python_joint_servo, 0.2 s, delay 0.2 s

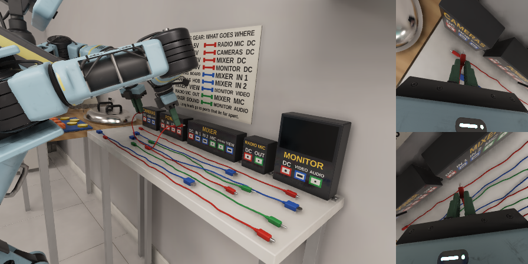R joints 139 21 -105 96 -95 80 -83, 578 -87 106, 38 -10 -92, -37 -93 -5, 11. L joints 149 37 -118 104 -93 71 -91, 581 213 106, 39 11 -92, 39 -92 5, 11. Torso joints 382. Base. Camera 29 -825 309, 65 72 -25, 75 -66 5
right.servo_j([2.431, 0.368, -1.838, 1.676, -1.663, 1.396, -1.440])
right.gripper.move(0.011)
left.servo_j([2.595, 0.648, -2.065, 1.817, -1.624, 1.239, -1.591])
left.gripper.move(0.011)
torso.move(0.382)
base.move(0.000, 0.000, 0.000)

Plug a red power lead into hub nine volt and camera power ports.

right.servo_j([2.362, 0.122, -1.790, 1.479, -1.654, 1.355, -1.637])
right.gripper.move(0.000)
left.servo_j([2.586, 0.802, -2.095, 1.835, -1.635, 1.156, -1.959])
left.gripper.move(0.000)
torso.move(0.383)
